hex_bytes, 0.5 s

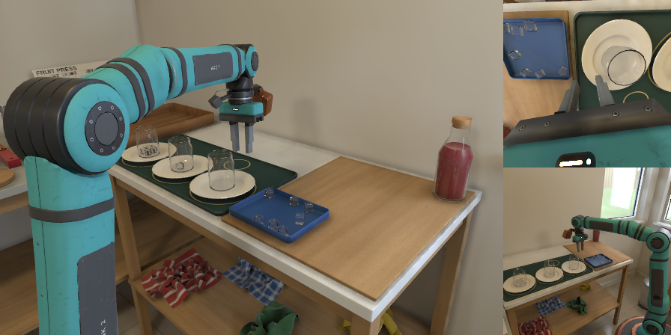R -39 357 964, -1 99 -11, -85 5 53, 31. Camera 500, -2 40 92, 100 4 0

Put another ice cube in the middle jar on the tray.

8CF2A29DC79783D6B7B78
